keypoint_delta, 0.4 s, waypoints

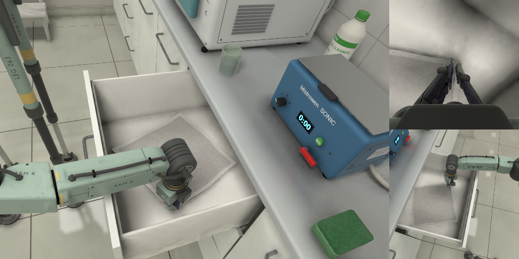R 38 733 343, 3 100 3, -67 4 -74, 7. Camera 1380, 11 75 65, 99 -14 0

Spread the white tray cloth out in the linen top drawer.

R502501503497500496503500503
